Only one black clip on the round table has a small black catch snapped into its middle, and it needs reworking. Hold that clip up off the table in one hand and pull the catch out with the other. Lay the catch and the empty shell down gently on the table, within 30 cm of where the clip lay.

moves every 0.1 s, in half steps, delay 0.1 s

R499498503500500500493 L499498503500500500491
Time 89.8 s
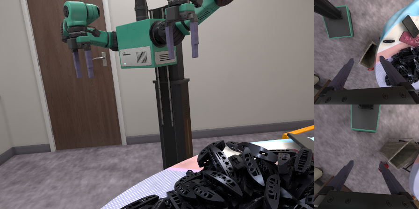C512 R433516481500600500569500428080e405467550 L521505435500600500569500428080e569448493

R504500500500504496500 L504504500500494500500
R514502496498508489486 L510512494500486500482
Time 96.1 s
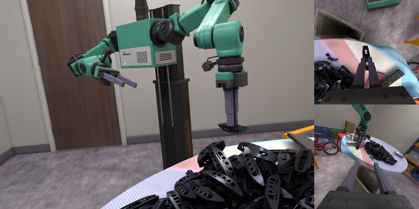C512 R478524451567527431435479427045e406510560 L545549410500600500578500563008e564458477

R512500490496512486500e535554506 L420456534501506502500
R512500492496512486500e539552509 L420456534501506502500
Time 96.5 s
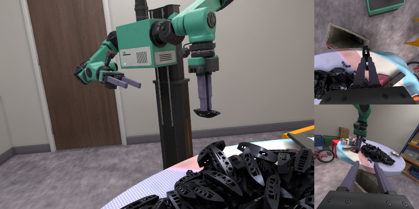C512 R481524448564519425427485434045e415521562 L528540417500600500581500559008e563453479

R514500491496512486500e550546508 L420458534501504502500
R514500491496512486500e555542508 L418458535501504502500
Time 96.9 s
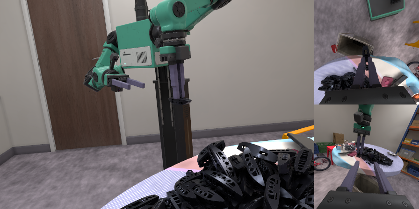C512 R484524446559511420420493440045e426530564 L510531424500600499583500556008e561454476

R510500494498510489500e555528508 L431464530501504502500
R507500496498508489500e548520508 L445470525501504502500
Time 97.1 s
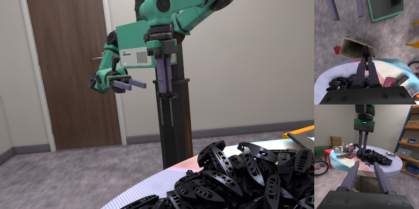C512 R485525445556508417417496444045e432534565 L502526428500600499584500554008e559456474

R505500497498506494500e537514505 L460478519501504502500
R504498500500504496500 L473484513
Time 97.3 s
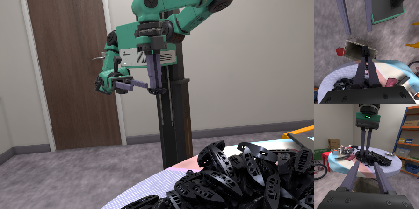C512 R485525444554506416416499446045e436535565 L496523430500600500585500553008e557456472

L485492507
R501498502
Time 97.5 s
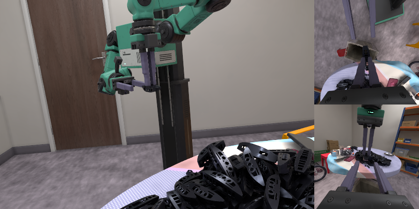C512 R486525444553505415415500447045e437536565 L494522431500600500585500552008e556456471

L499498503
hold
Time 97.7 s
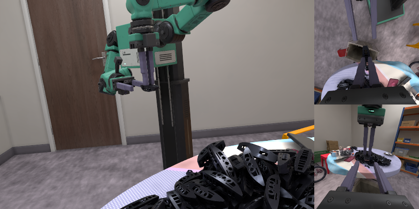C512 R486525443553505415415500447045e437536565 L494522431500600500585500553008e556456471

L500498504
R503498501 L496498512
R504498495e518504495 L491498520
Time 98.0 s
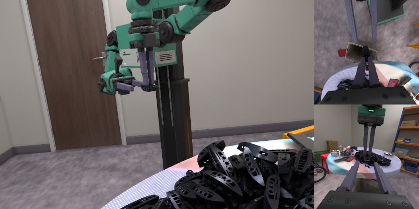C512 R486525443553505415415500447045e437536565 L494522431500600500585500553008e556456472

R506498491498502501500 L485498529
R510496489498502501489 L481498533
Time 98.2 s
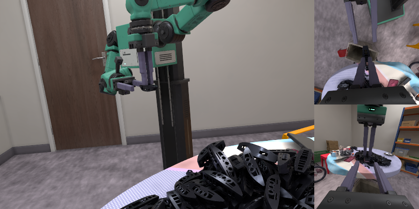C512 R486525442553505415415500447045e440536564 L492522433500600500585500552008e556455472

R508496490 L483498532
R505498492 L487498527
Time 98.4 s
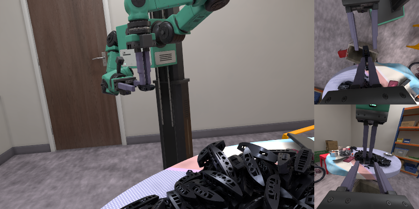C512 R488525441552505415415499448045e442536563 L490522437500600500585500553008e555454472

R504498495 L490498521
R503498498 L492498514
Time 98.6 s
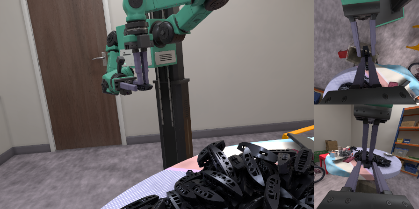C512 R488525440552505415415499448034e442536562 L489522439500600500585500553008e555454472

hold
hold
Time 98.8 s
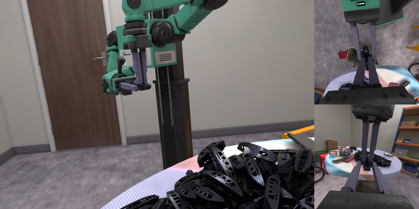C512 R488525439552505415415499448034e442536562 L488522440500600500585500552008e555454472

R501498502500500500466
hold
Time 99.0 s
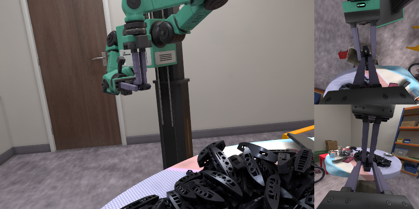C512 R488525439552505415415500448034e442536562 L488522440500600500585500552008e555454472

hold
R500496504
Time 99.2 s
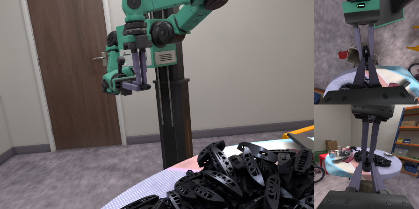C512 R488525439552505415415499448023e442535562 L488522440500600500585500552008e555454472

hold
L499498503
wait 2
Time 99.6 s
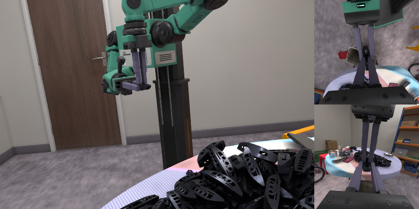C512 R488525439552505415415500448022e442536562 L488522440500600500585500553008e555454472

L490500495501500497500
L478502488503500493500
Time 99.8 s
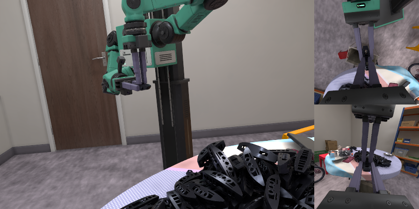C512 R488525439552505414414500448022e442536562 L487522440501600501585498552008e553453471

L475500487503500493500
L479500490501500494500
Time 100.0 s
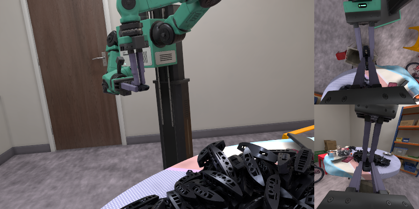C512 R486526438550506414414500450022e443536562 L486523439506600505585492552008e548450469

L485498491499500498500
L488498493498498501500
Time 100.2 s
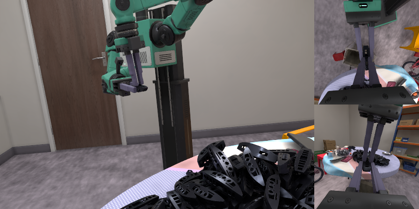C512 R486526438550506414413500450022e443536562 L485523439510599507585488551008e545449469

L488498493497498502500
L486498492497500502500
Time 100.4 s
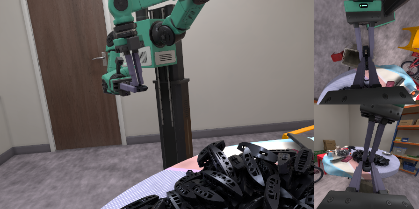C512 R486526438550506414413500450022e443536562 L486523439512599508584486552008e543448468

L486498492498500501500
L488498493
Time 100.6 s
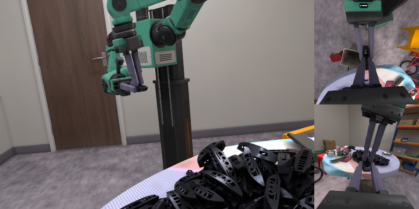C512 R486526438550506414413500450022e443536562 L485523439514599509584484551008e541448468

L502494499491498513500
L513490506487498520500
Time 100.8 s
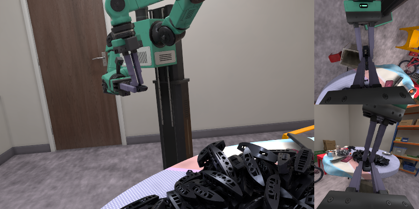C512 R486525438551506414414500449022e443536562 L486522439511599508584486552008e545449469

L514482508487500520500
L509474506491500515500
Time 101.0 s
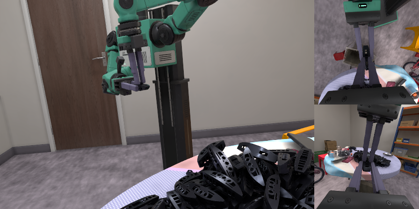C512 R488525439552505414414500448022e443536562 L488521440503600503585496552008e552453471

L500466504494500509500
L499460506
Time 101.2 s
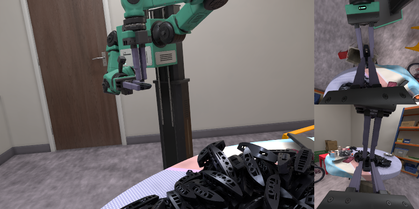C512 R489525439552505415415500448022e442536562 L488517440499600500585501552008e556454472

L499458506
L502460503
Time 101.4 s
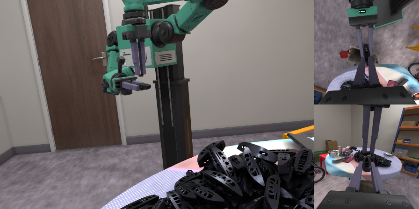C512 R488525439552505415415500448022e442536562 L488513440499600500585501552008e556453473

L502474503
hold
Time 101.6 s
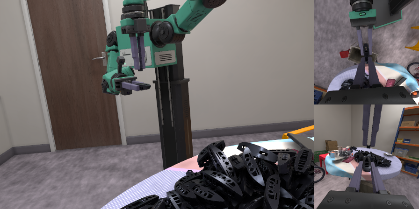C512 R488525439552505415415499448022e442536562 L488510440499600500585501552008e555452473

hold
hold
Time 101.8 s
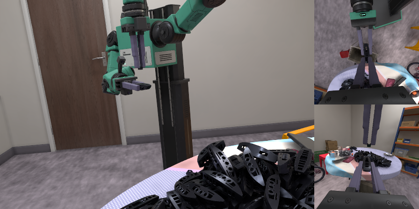C512 R488525439552505415415500448022e442536562 L488510440499600500585501552008e555452473

L517514489
L533530474
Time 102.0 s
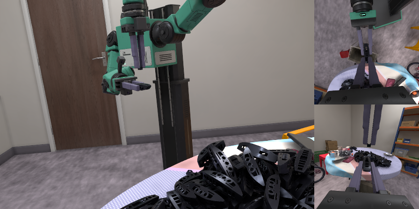C512 R488525439552505415415500448022e442536562 L489511439499600500585501552008e556453473

L550544459
L563554450e524530504
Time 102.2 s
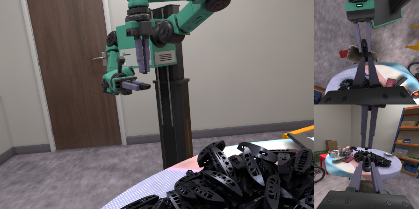C512 R488525439552505415415500448022e442536562 L494516435499600501585501552008e559458473

L567560448e518510510
L568560447498500497500
